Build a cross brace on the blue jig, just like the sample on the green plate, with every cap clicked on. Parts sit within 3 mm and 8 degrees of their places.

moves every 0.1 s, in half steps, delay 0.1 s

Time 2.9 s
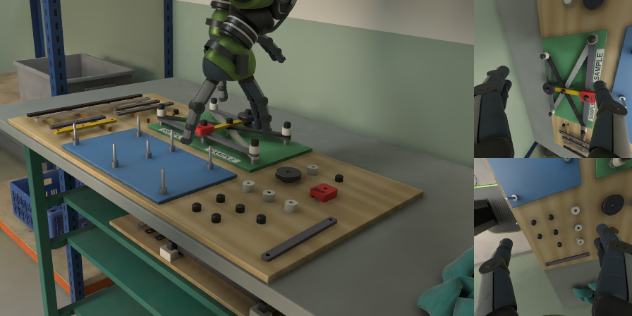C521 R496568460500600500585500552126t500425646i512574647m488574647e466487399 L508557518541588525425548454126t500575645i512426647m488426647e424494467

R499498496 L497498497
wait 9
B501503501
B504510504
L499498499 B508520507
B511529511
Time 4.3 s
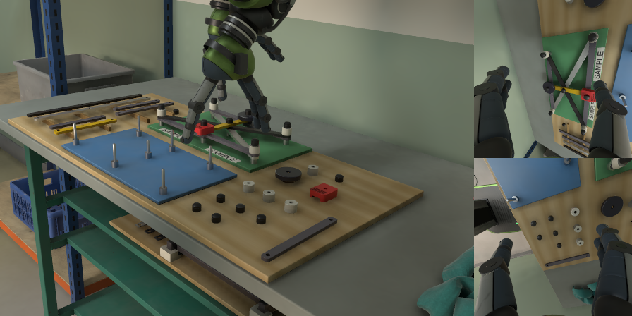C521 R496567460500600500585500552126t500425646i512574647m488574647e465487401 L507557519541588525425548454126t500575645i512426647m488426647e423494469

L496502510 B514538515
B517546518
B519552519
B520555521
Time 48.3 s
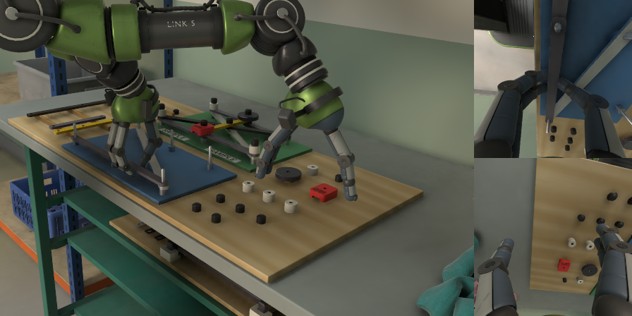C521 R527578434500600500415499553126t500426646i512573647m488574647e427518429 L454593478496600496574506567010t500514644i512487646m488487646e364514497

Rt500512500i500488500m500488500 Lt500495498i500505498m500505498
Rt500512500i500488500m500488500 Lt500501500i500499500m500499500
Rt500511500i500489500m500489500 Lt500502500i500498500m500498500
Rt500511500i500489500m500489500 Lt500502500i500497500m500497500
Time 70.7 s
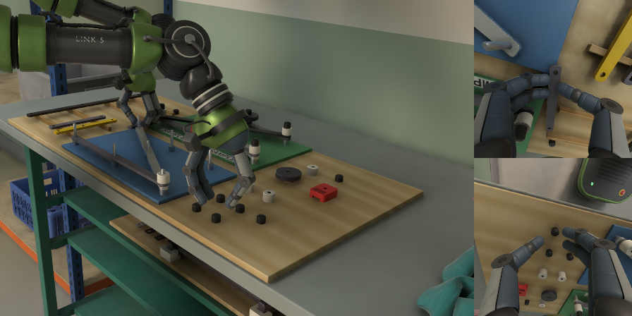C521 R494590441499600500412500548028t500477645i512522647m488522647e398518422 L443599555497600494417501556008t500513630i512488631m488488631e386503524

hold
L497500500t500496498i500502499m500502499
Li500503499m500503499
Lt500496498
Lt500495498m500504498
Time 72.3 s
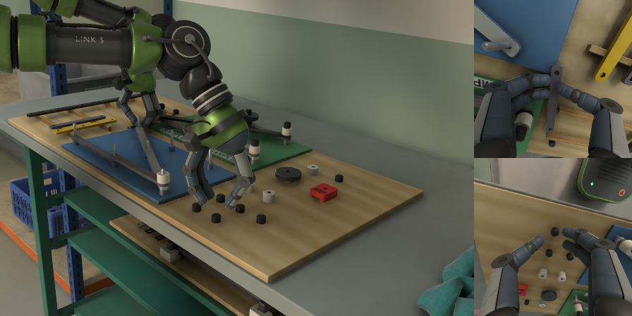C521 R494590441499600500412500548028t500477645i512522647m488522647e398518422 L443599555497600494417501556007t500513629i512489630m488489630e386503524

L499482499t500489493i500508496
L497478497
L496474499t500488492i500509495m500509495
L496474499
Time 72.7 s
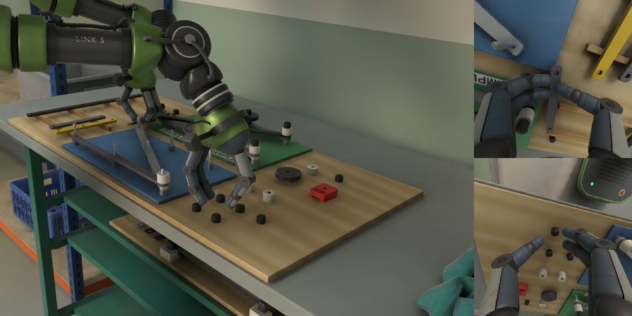C521 R494590441499600500412499548028t500477645i512522647m488522647e398518422 L443597555497600494417501556007t500513629i512489630m488489630e384504523

Lt500487491i500510495m500510494
hold
Lt500486490m500511494
hold
Lt500485490i500511494
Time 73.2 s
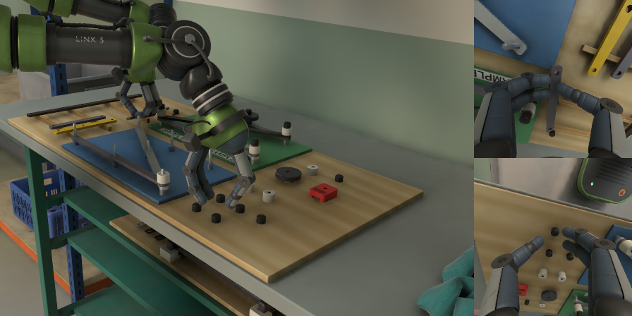C521 R494590441499600500412500548028t500477645i512522647m488522647e398518422 L443594555497600494417501556007t500513629i512489630m488489630e383505523

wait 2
R496498501t500501500i500499500 L497484500
Rt500505499i500496499m500496499 L499468499
R496498501t500503500i500496500m500496500 L501448493501508501500
Rt500505499i500496499m500496499 L507436484503518503500
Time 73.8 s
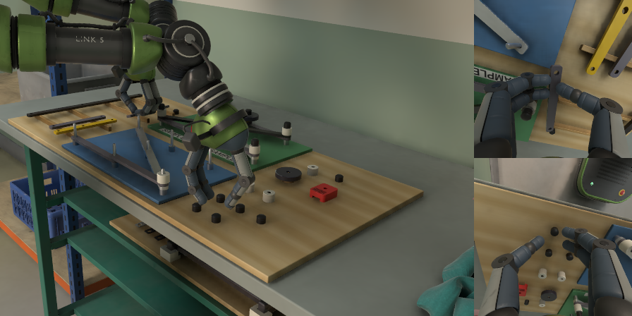C521 R493590441499600500412499548026t500479645i512521647m488521647e398518422 L443591555497600494417501556007t500513629i512489630m488489630e381506522

Rt500510497i500492498m500492498 L518440470504534504500
Rt500499500i500499500m500500501 L525454457506548506500
Ri500502501m500502501 L530472449509558506500
Ri500503501m500503501 L532486444509562506500
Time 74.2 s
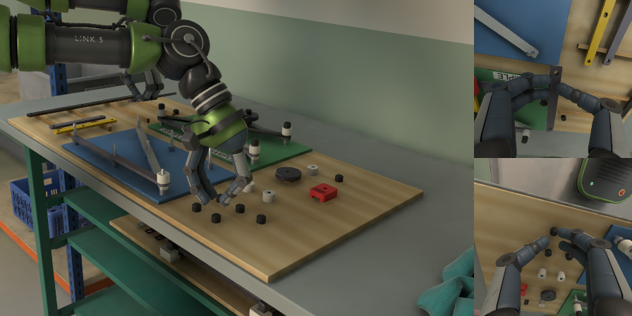C521 R493590441499600500412500548012t500486644i512515645m488515645e397518422 L446581551494600497429498571007t500513629i512489630m488489630e379508518

Rt500498501 L532494444510562504500
L532498444509562503500
L529498444510562501500
L529500444510564498500
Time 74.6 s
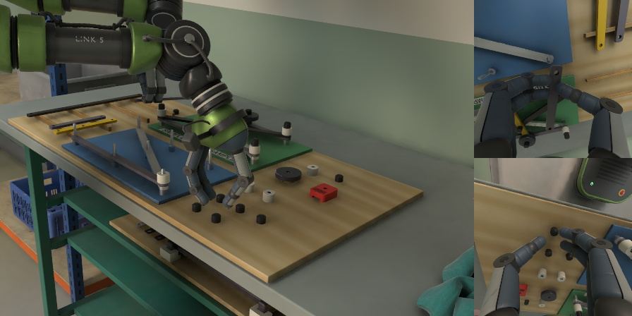C521 R493590441499600500412499548020t500480645i512518646m488518647e397518422 L452579541491599506462491592007t500513629i512489630m488489630e379509512

L530498446510564498500
L530500446510564498500
L530498446510562498500
L529500444510562496500
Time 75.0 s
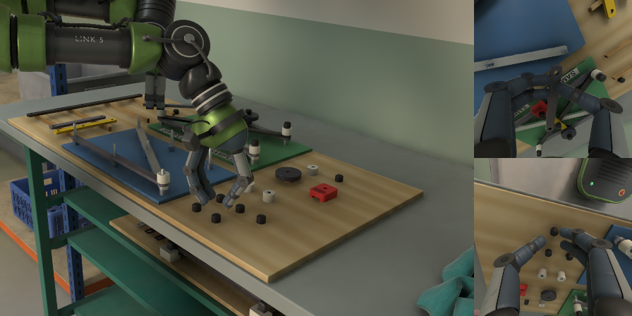C521 R493590441499600500412500548020t500481645i512518646m488518647e398518422 L457579532495599514496486599007t500513629i512489630m488489630e375510507

L528498446508562494500
L528500446508562494500
L528500449507562493500
L526504450507560493500
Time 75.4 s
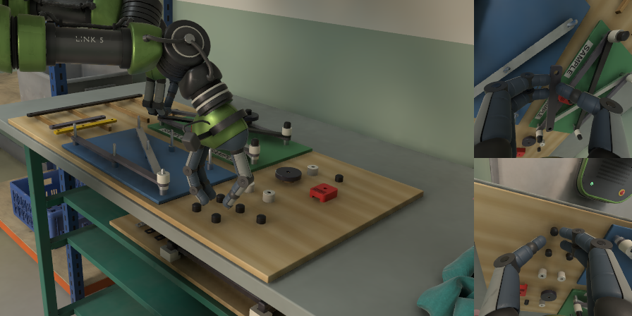C521 R493590441499600500412499548020t500481645i512518646m488518647e398518422 L464579521504598521539479590007t500512629i512489630m488489630e370513503

L523506456506554491500
L519512463504544493500
L511520474503530494500
L505526486501518496500
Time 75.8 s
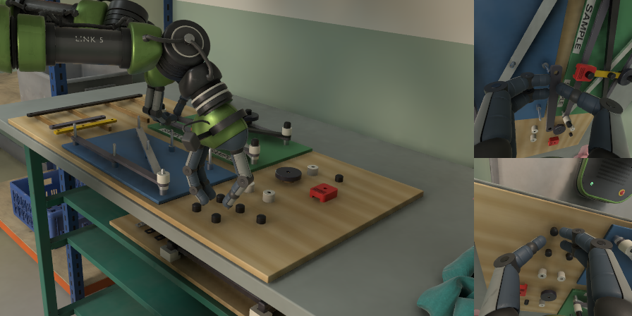C521 R493590441499600500412499548020t500481645i512518646m488518647e398518422 L469581513516596522566474570007t500512629i512489630m488489630e366514502

L500520494
hold
hold
hold
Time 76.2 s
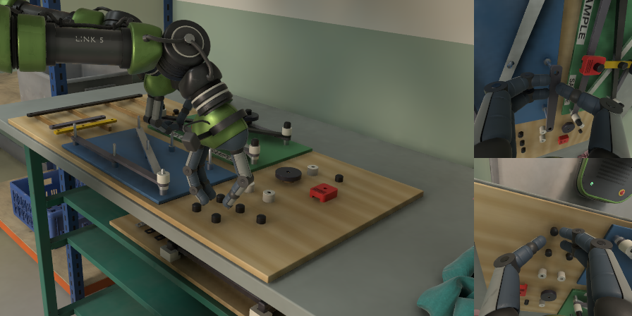C521 R493590441499600500412499548020t500481645i512518646m488518647e398518422 L470585511519596521571472565007t500512629i512489630m488489630e365514502

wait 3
L497500500
L497502500
L497504500
L497504500499500499500
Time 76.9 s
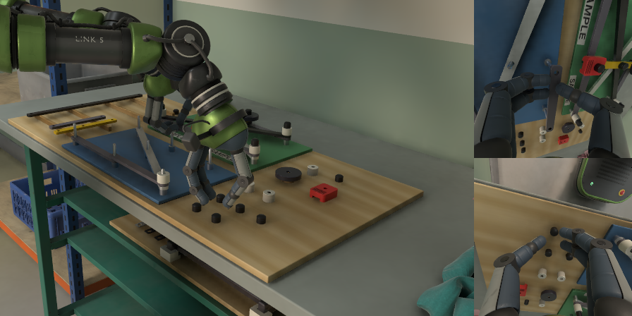C521 R493590441499600500412499548020t500481645i512518646m488518647e398518422 L470585511519596521571472565007t500512629i512489630m488489630e365514502

L497504500
L497506500
L497506500500498500500
L497504500500496500500
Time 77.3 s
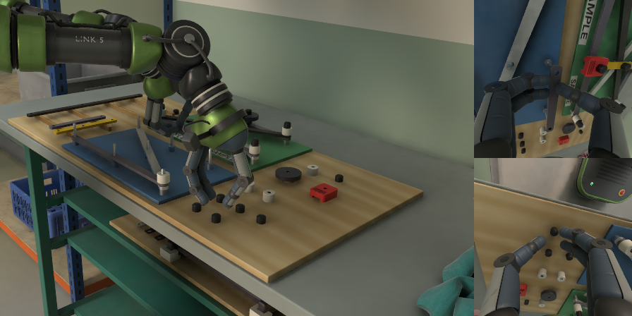C521 R493590441499600500412499548020t500481645i512518646m488518647e398518422 L470586511519596520571472565007t500512629i512489630m488489630e365514502

L497502500500498500500
L497502500500504500500
L497502500
L496502501500500500500
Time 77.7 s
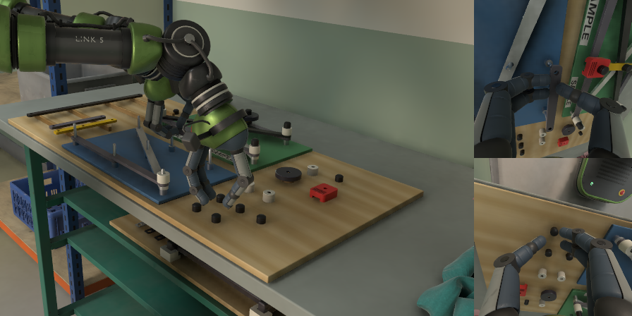C521 R493590441499600500412499548020t500481645i512518646m488518647e398518422 L470587511519596521570472565007t500512629i512489630m488489630e366514502

L497502500500496500500
L497502500500498500500
hold
L497500500
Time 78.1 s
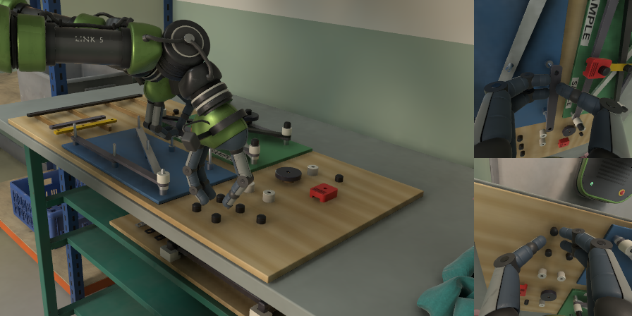C521 R493590441499600500412500548020t500481645i512518646m488518647e398518422 L470588511519596521570472566007t500512629i512489630m488489630e366514502

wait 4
L497500500
L499504499
R499502501 L499508499
R499506501 L497510500
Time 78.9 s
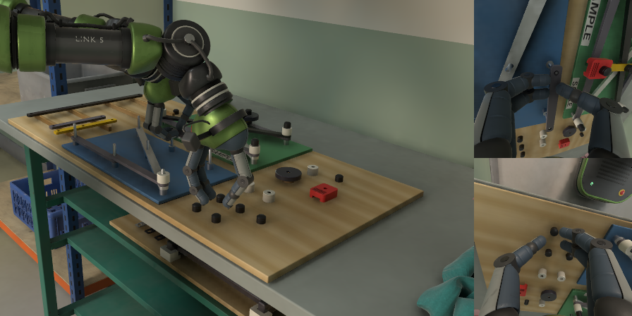C521 R493590441499600500412499548020t500481645i512518646m488518647e398518422 L470588511519596521570472565007t500512629i512489630m488489630e366514502

R499508501 L497510500499502499500
R497510500500500497500 L497510500
R497510500 L499510501499500501500
R497510500 L499510501496500504500
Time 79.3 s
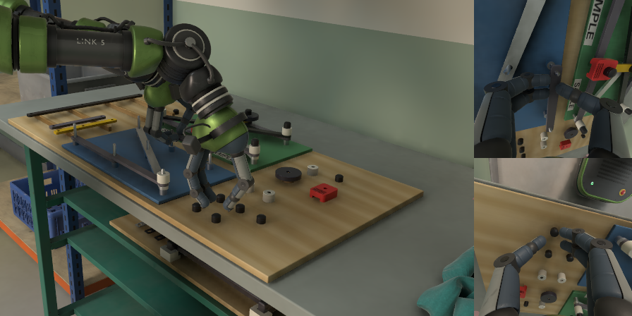C521 R494591441500600500412500548020t500481645i512518646m488518647e398518422 L470590511519596520571472565007t500512629i512489630m488489630e366514502

R499510501 L499510501493500507500
R499512501 L499508501493500507500
R499512501 L499508501493500507500
R497510500 L497510500493500507500
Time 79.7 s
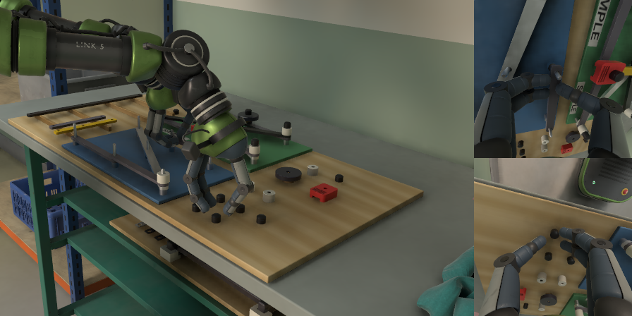C521 R494594441500600500412500548020t500481645i512518646m488518647e398518422 L470592511515597517572477566007t500512629i512489630m488489630e369513502

R497510500 L497510500493500507500
R497510500 L499510499492500509500
R497510500 L499508501493500507500
R497510500 L499506501
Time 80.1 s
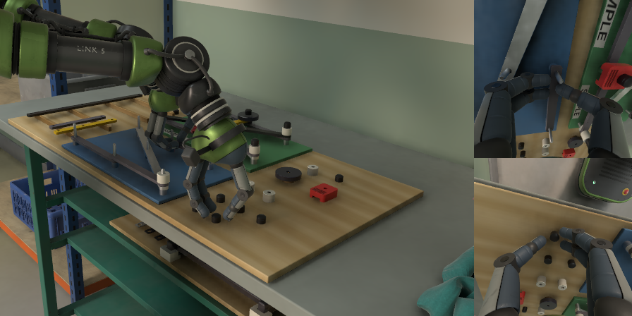C521 R494596441500600500412500548020t500481645i512518646m488518647e399518422 L470595511511599513573484567007t500512629i512489630m488489630e371512503

R497508500
L497500500
hold
hold
Rt500505500i500496500m500495500 Lt500492495i500506497m500506497
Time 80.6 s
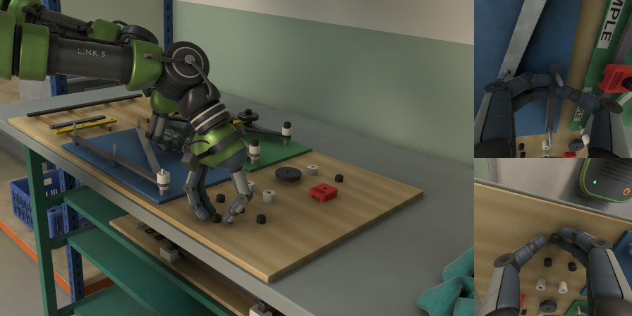C521 R493597441501600500412501548020t500481645i512518646m488518646e399518422 L470596511509599511573486567007t500512629i512489630m488489630e373512503

Lt500499500i500501500m500501500
Rt500505500i500496500 Lt500502500i500499500m500498500
Rt500505500i500495500m500495500 Lt500503500i500497500m500497500
Rt500505500m500495500 Lt500504500i500496500m500496500
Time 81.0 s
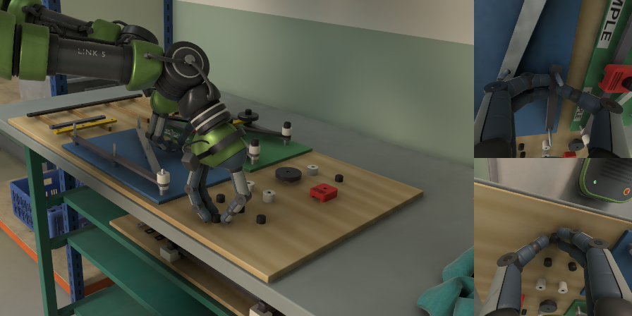C521 R494597441501600500412501548012t500485645i512515646m488514647e399518422 L470596511509599511573486567007t500513629i512489630m488488631e373512503

Rt500505500i500495500m500495500
Rt500502499i500498499m500498499 Lm500498500
Rt500508496i500494497m500495497 Li500499500
Rt500513493i500491495m500491495 Li500499500
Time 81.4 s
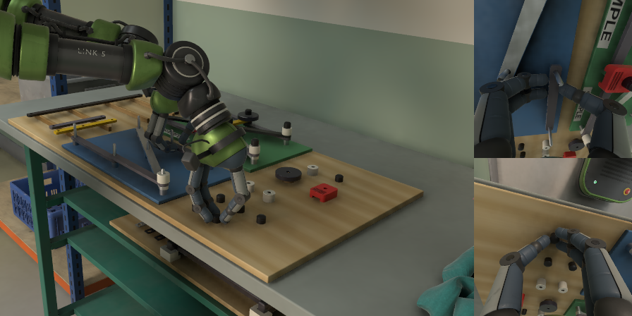C521 R494597441501600500412501548007t500487646i512512647m488511647e399518422 L470596511509599511573486567015t500517629i512485630m488485631e373512503

Rt500515493i500489495m500489495
R499492501t500513494m500490496 L497490500
R499480501 L497478500
R494460503 L493458504500498500500
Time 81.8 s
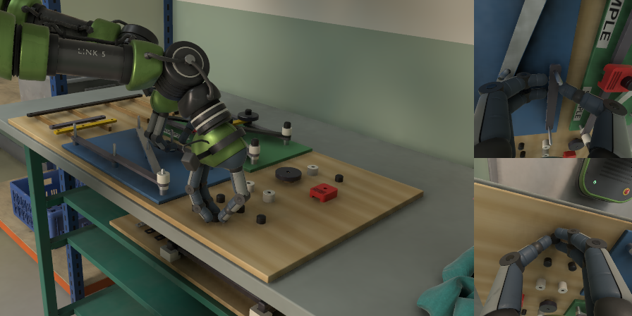C521 R494597441501600500412500548004t500489644i512511646m488510646e399518422 L470595511509599511573486567016t500517629i512484630m488484631e372512503

R489440506500498500500 L487440513499492501500
R475428520501492501500 L471440539499480501500
R451424539501482504500 L449456573496462501500
R430438558501472504500 L428478603496448501500
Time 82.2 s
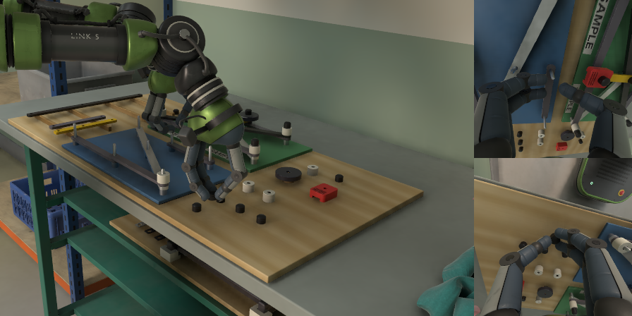C521 R491586443500600500411500545004t500489644i512511646m488510646e396518421 L467585515507599511567487573016t500517629i512484631m488484631e368513504

R415462573503466506500 L417490617496440501500
R413484575502466507500 L414496620496438501500
R420498568502470507500 L415500621496438501500
R438506552503476506500 L415500621496438501500
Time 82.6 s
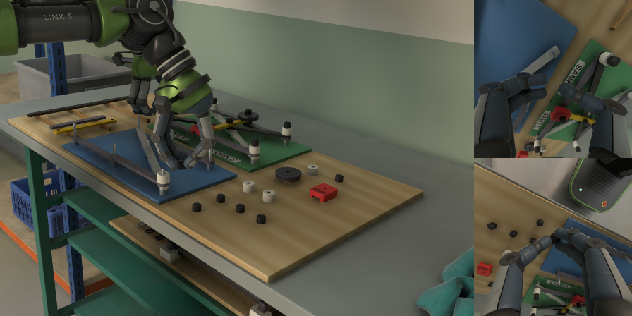C521 R477580456497600500404497526004t500490644i512511646m488510646e390516413 L453583536503600509537491593016t500517629i512484631m488484631e360516509

R459514533501484504500 L415500621496436501500
R478514517503492503500 L414500620496436501500
L415500621496436501500
L415498621496438501500
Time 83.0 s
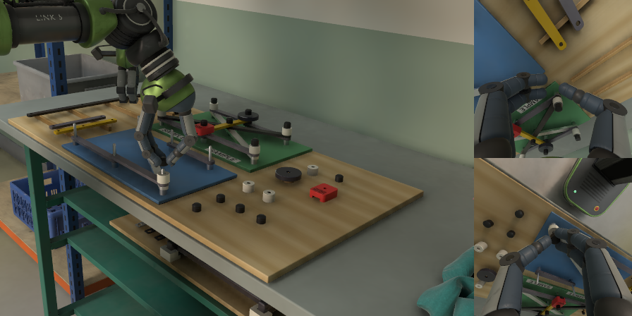C521 R470582462495600501402495517004t500490644i512511646m488510646e390515408 L438584558500600506498494600016t500517629i512484631m488484631e356517513

L414498623497438500500
L414500623496438499500
L415502621497438497500
L422506611499442499500
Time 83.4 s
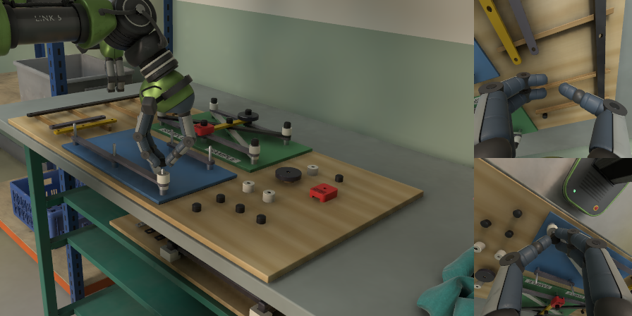C521 R469582462494600501402494517004t500490644i512511646m488510646e390515408 L422584580499600502460498592016t500517629i512484631m488484631e356516518

L432508596499450499500
L447516571500462500500
L468524544500476500500
L485524521500488500500
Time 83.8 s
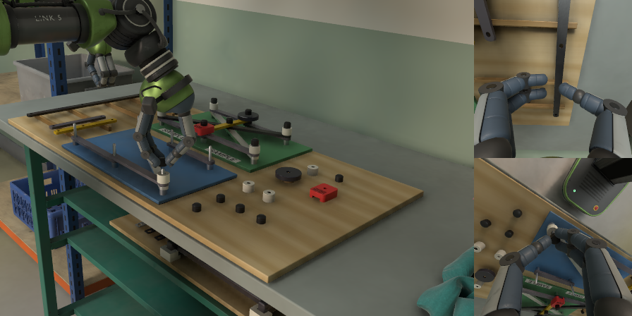C521 R469582462494600501402494517004t500490644i512511646m488510646e390515408 L411585595500600500436500577016t500517629i512484630m488484631e358515526

hold
hold
L499498499
hold
Rt500511496i500489496m500490496
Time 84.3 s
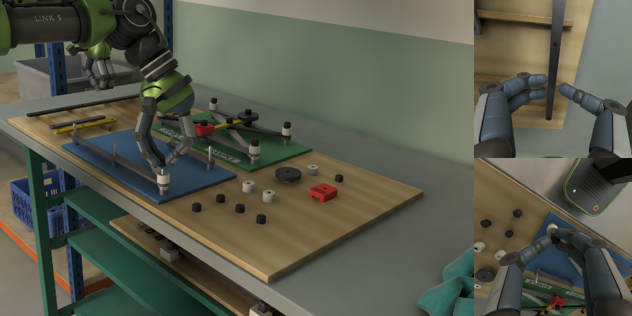C521 R469582462494600501402494517004t500490644i512511646m488510646e390515408 L410589598500600500432500574016t500517629i512484631m488484631e359514528

hold
hold
Lt500503503i500498503m500498503
Lt500515512i500486511m500486511
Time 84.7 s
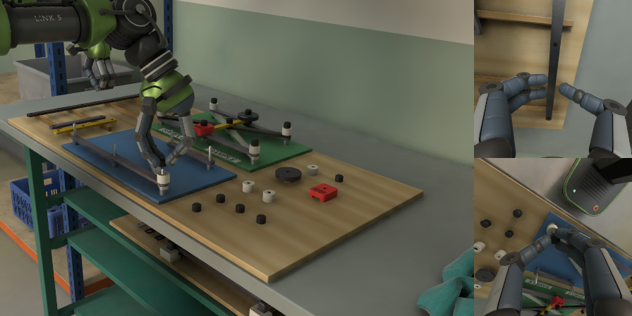C521 R469582462494600501402494517004t500489645i512511646m488510646e390515408 L410589598500600500432500574016t500517629i512484631m488484631e359514528

Lt500536518i500465517m500465517
Lt500548513i500453513m500453513
Lt500541505i500458505m500458505
Lt500524499i500475499m500475499
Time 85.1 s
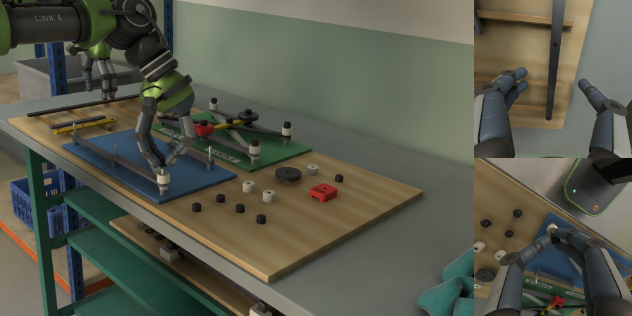C521 R469582462494600501402494517004t500489645i512511646m488510646e390515408 L410589598500600500432500574080t500550647i512452648m488453648e359514528

Lt500511498i500488498m500488498
hold
hold
R500500497 Lt500492500i500508500m500508500
R501502496 Lt500488500i500512500m500512500
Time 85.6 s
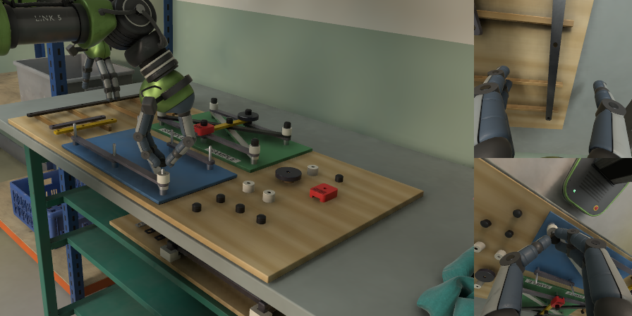C521 R469582462494600501402494517004t500489645i512511646m488510646e390515408 L410589598500600500432500574126t500575646i512426647m488426647e359514528

R501506496 Li500511499m500511499
R500506497 Lt500490499i500510499m500510499
R500506497 Lt500490499i500511499m500511499
R500504497 Lt500489500i500512500m500512500
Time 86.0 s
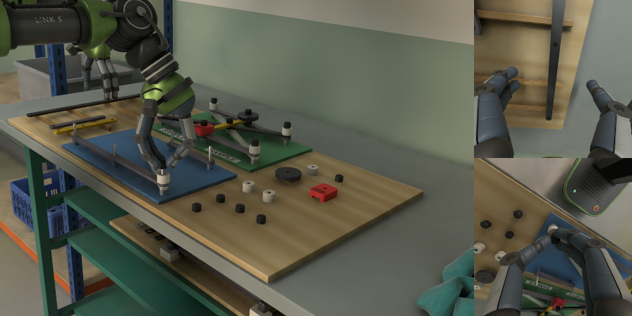C521 R470583462494600501402494517004t500489645i512511646m488510646e390515409 L410589598500600500432500574108t500563646i512439647m488439647e359514528

Lt500488500i500513500m500512500
R500502500 Lt500488500i500513500m500513500
R499502501 Lt500489500i500512500m500512500
Lt500488500i500512500m500512500
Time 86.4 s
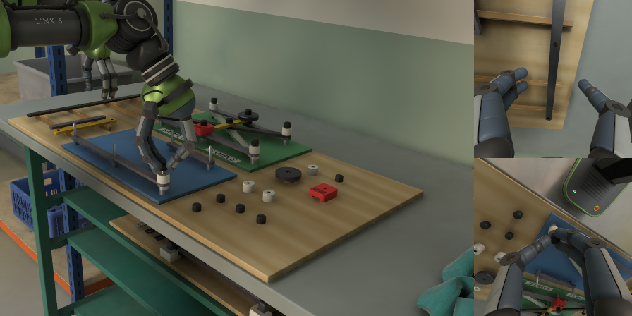C521 R470584461494600501402494517004t500489645i512511646m488510646e390515409 L410589598500600500432500574076t500548646i512455646m488455646e359514528

R496500499 Lt500488500i500512500m500512500
R497500497 Lt500488500i500512500m500512500
R497502497 Lt500488500i500512500m500512500
Lt500488500i500512500m500512500
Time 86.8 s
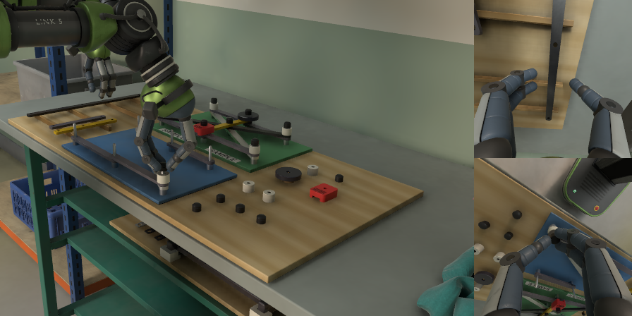C521 R470584462494600501402494517004t500489645i512511646m488510646e390515409 L410589598500600500432500574047t500533646i512469646m488469647e359514528

R499502499 Lt500498499i500501500m500501500
R500502500 Lt500493498i500505499m500505499
Lt500498500i500501500m500501500
Lt500493499i500506499m500506499
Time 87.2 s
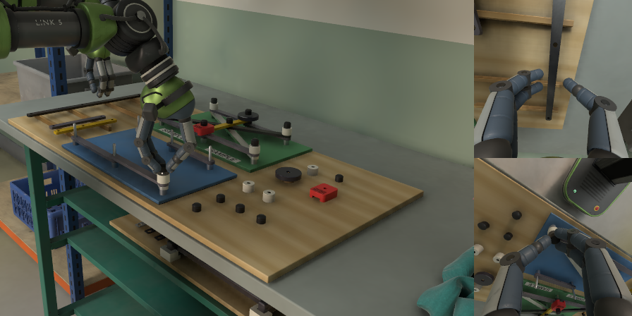C521 R470585462494600501402494517004t500489645i512511646m488510646e390515409 L410589598500600500432500574030t500524645i512477646m488477646e359514528

Lt500490497i500508498m500508498
Ri500488495 Lt500499500i500501500m500501500
Lt500496499i500503499m500503499
Lt500505502i500497501m500497501
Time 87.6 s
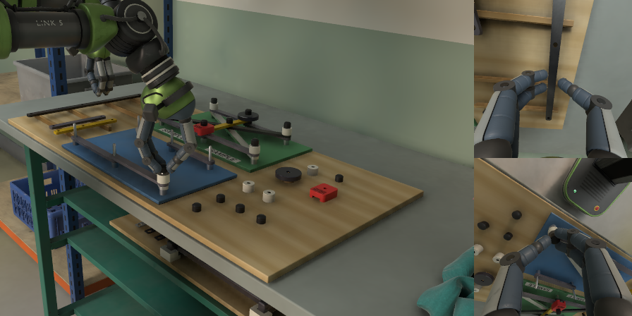C521 R470585462494600501402494517004t500489645i512511646m488510646e390515409 L410589598500600500432500574017t500517644i512483645m488483645e359514528

R499500499 L499502499t500499500i500501500m500501500
R499504499 L499506499t500496499i500503499m500504499
R499508499 L500508500t500494498i500505499
R499510499 L500510500t500503501i500498501m500498501
R499510499 L500510500501498501500t500506502
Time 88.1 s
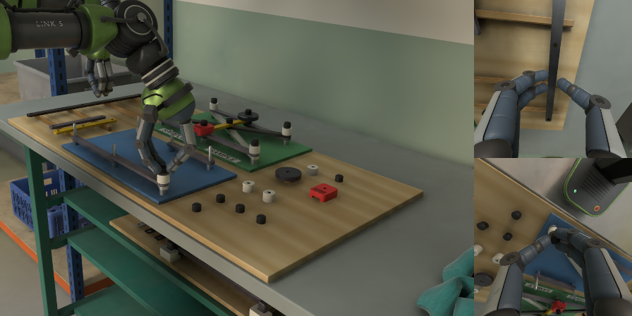C521 R470585462494600501402494517004t500489645i512511646m488510646e390515409 L410590598500600500432500574011t500514643i512485645m488486645e359514528

R500510497 L501510499
R500510497 L501510499
R499510499 L500512497
L500512497
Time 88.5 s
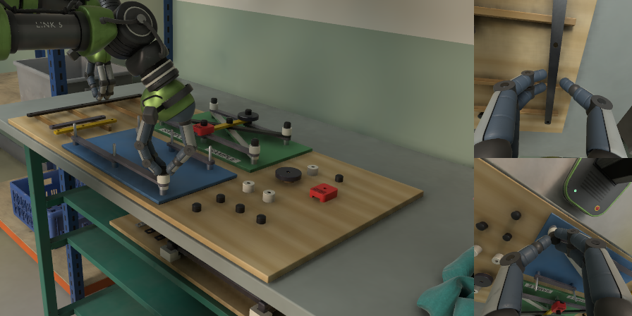C521 R470586462495600502402494517004t500489645i512511646m488510646e391515409 L410591598500600500432500573020t500519645i512482646m488482646e360513529

L500512497
R497506497 L501510499
R499502499 L501510499
R499498499 L500510500
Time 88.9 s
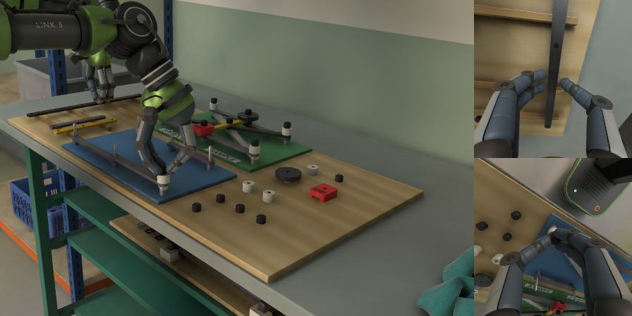C521 R470586462495600502402495517003t500489645i512511646m488510645e391515409 L410594598500600500432499573021t500520645i512482646m488482646e361513530

R499494499 L499510499
R499492499 L499508499
hold
hold
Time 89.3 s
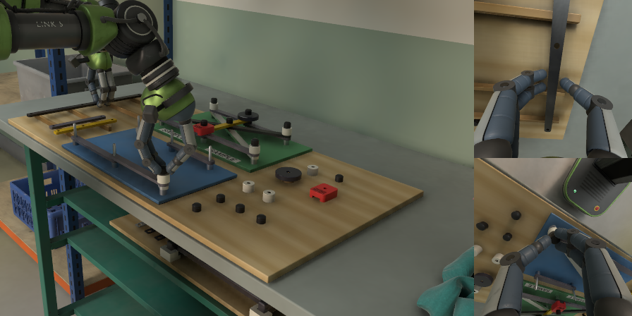C521 R470585462494600501402494517004t500489645i512511646m488510646e390515409 L410596598499600500432499573021t500520645i512482646m488482646e361513530

hold
hold
hold
R499498499
Rt500512495m500491497
hold
L499498499
R499498499
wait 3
Rt500508496i500492496m500494497 Lt500496500i500504500m500504500
Rt500502499i500497499m500498499
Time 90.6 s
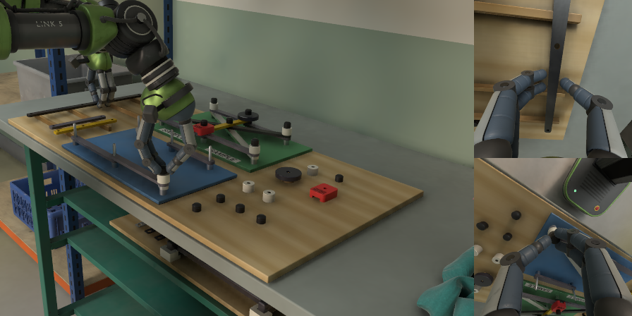C521 R470585462494600501402494517004t500489645i512511646m488510646e390515409 L410596598500600500432499573021t500520645i512482646m488482646e361513530

Rt500499500i500501500m500501500 Lt500496500i500504500m500504500
Rt500498500i500502500m500502500 Lt500496500i500504500m500504500
Rt500497500i500503500m500503500 Lt500499500i500501500m500501500
R499500499t500496500i500504500m500505500 Lt500491496i500507497m500507497
Rt500491500i500510500m500511500 Lt500482491i500514494m500514494
